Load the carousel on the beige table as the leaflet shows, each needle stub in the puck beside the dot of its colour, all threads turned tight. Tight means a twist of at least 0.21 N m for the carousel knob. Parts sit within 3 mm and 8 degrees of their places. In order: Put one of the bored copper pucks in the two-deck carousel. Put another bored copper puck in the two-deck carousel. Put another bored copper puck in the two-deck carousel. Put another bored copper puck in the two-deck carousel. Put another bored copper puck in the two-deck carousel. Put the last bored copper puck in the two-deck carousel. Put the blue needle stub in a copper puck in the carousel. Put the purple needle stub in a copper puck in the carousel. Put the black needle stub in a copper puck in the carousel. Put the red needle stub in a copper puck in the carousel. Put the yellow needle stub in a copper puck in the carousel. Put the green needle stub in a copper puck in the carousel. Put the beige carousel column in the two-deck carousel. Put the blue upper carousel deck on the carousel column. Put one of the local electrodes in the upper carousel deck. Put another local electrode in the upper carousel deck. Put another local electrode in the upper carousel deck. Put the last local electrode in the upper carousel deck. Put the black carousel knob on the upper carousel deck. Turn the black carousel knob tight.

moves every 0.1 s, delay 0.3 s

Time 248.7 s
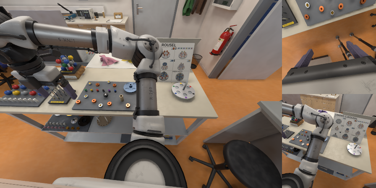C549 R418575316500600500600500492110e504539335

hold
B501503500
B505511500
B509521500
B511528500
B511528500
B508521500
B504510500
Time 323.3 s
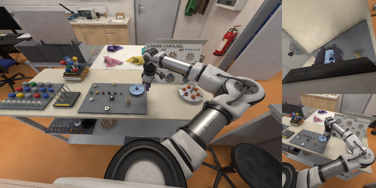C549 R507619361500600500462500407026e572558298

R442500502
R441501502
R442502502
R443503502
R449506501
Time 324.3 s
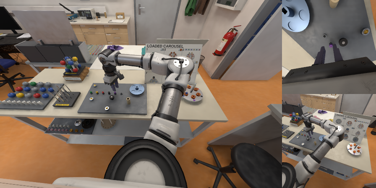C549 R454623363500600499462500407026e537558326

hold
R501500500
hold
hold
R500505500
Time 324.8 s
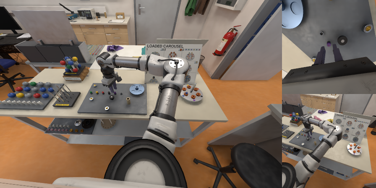C549 R453625363500600500462500408026e536559327

R500510500
R500514500
R500513500
R500511500
R500508500
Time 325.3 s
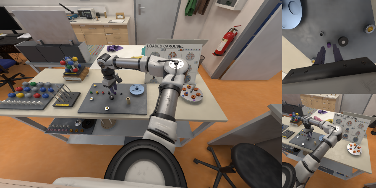C549 R453629363500600500462500408026e536561327

hold
R500501500
hold
hold
R500500500500501500474
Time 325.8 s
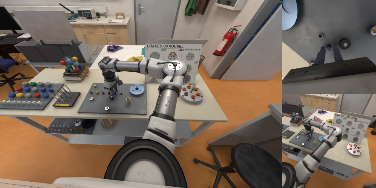C549 R453632363500600500462500408026e536563327

hold
R500500500500500500500
hold
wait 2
R500497500
R500491500
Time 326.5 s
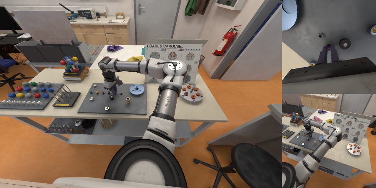C549 R453632363500600500462500408013e536563327

R504484500
R511479499
R523479498
R538482497
R550487497
R556492496
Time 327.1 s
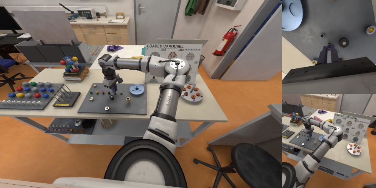C549 R458624362500600500462500408013e540559325

R557496496
R557498496
R558499496
R558499496
R557499496
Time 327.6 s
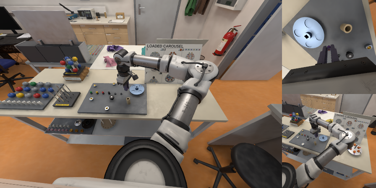C549 R485620360499600500462500408013e561556310

R557499496
R558499495
R558499495e524506465
R558499496e521508467
R558499496
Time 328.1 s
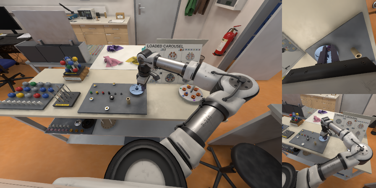C549 R511620359499600500462500408013e577558292

R557499496
R557499495
R558499495
R558499496
R557499496
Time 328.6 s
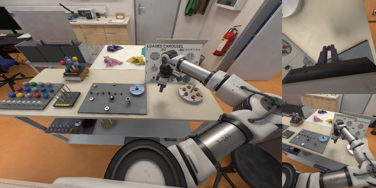C549 R541619356499600500462500408013e586561276

R557500496
R557501495
R557503495
R551506496
R543509496
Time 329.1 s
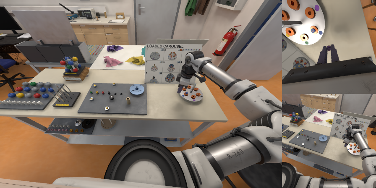C549 R573619354499600500462500408013e589563265

R530510498
R516511499
R505509500
R501505500
R500501500
